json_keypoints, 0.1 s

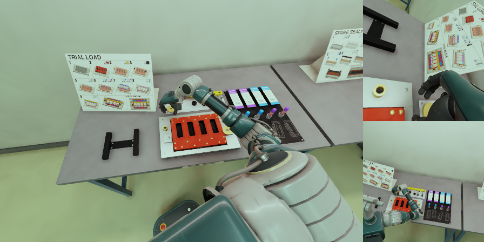R 542 -213 945, -1 0 -100, 77 64 0, 39, tips 15 20 125, 24 74 126, 6 74 125, -10 40 66, -21 39 59. Base. Head -30 56. Camera 114 -40 1540, 48 -28 -83, -50 -87 0
{"arm": {"points": [543.3, -213.4, 1064.9, 519.7, -231.8, 945.0, 565.0, -194.5, 944.8], "thumb": [15.0, 20.0, 124.8], "index": [23.6, 73.6, 125.6], "middle": [6.4, 73.7, 125.2], "ring": [-9.7, 40.2, 66.0], "little": [-21.3, 39.0, 59.2]}, "base": [0.0, 0.0, 0.000], "head": [-0.521, 0.979]}

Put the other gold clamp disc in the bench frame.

{"arm": {"points": [568.9, -228.6, 1061.1, 539.2, -252.3, 941.2, 597.5, -204.6, 941.0], "thumb": [15.0, 11.3, 124.8], "index": [23.6, 81.5, 125.6], "middle": [6.3, 81.6, 125.1], "ring": [-9.7, 40.2, 65.5], "little": [-20.7, 39.1, 58.6]}, "base": [-0.1, -0.2, 0.000], "head": [-0.518, 0.977]}
